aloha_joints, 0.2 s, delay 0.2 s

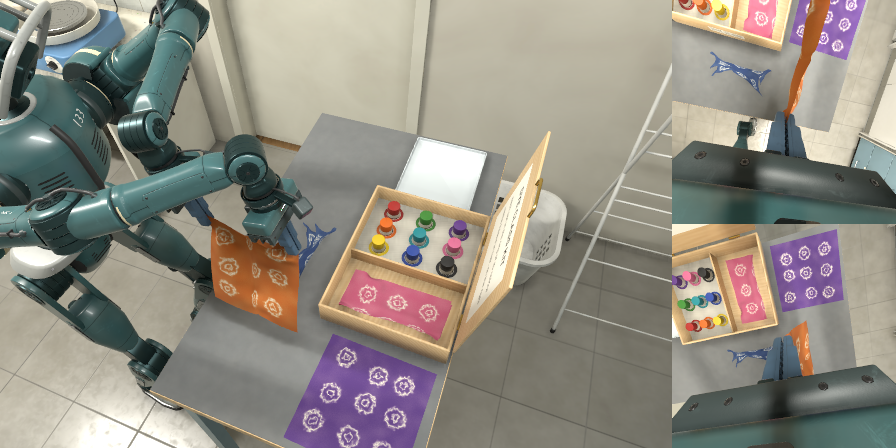R joints 110 -4 -99 34 -80 89 -143, 638 -27 342, 26 -1 -97, 0 -100 1, 2. L joints 129 9 -105 89 -67 79 -104, 454 -27 345, 28 0 -96, 1 -100 0, 2. Torso joints 421. Base. Camera 943 -471 1091, -27 55 -79, 92 38 -5
[2.245, 0.149, -1.837, 1.559, -1.175, 1.386, -1.814, 0.02, 1.923, -0.063, -1.733, 0.592, -1.389, 1.556, -2.496, 0.02, 0.421, 0.000, 0.000, 0.000]

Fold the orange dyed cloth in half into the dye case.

[2.244, 0.151, -1.837, 1.560, -1.175, 1.385, -1.814, 0.00, 1.924, -0.063, -1.734, 0.595, -1.390, 1.556, -2.495, 0.00, 0.421, 0.069, 0.062, 0.003]
